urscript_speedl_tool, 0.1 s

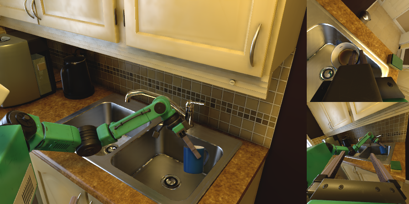R -108 418 336, -1 7 100, 93 38 -2, 80. L 161 651 773, 58 72 -37, 2 -47 -88, 10. Camera 886, 0 48 88, 100 0 0

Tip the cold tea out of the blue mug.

speedl(in_tool([0.000, 0.000, 0.000, 0.00, 0.00, 0.00]), a=5) # right
rq_move(0) # right
speedl(in_tool([-0.047, -0.006, 0.006, -0.47, -0.04, -0.49]), a=5) # left
rq_move(255) # left
